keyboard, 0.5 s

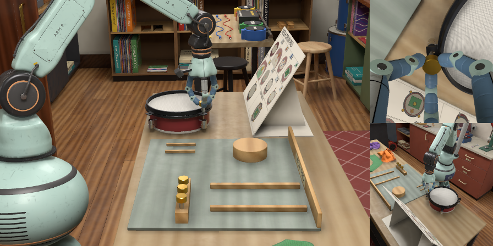R 43 577 1584, 2 100 0, -10 0 100, 19, tips 0 -18 146, 16 9 146, -15 8 146. Base. Camera 1538, -1 38 93, 100 3 0

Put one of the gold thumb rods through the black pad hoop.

> a1 f2 x15
